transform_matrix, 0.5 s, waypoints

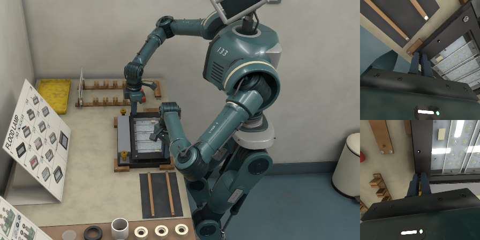R 417 -201 65, 1 0 -100, -19 98 0, 8. L 301 91 64, 1 0 -100, 55 -83 1, 8. Base. Camera 461 1297 1124, -14 -80 -59, -99 12 7
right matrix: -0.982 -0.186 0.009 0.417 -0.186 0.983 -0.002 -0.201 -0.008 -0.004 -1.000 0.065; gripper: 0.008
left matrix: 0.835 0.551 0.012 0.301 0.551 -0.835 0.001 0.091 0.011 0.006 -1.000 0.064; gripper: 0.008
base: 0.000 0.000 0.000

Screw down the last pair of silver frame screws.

right matrix: -0.589 0.808 0.005 0.417 0.808 0.589 -0.004 -0.201 -0.007 0.002 -1.000 0.065; gripper: 0.000
left matrix: 0.806 -0.592 0.011 0.299 -0.592 -0.806 0.008 0.091 0.004 -0.013 -1.000 0.064; gripper: 0.000
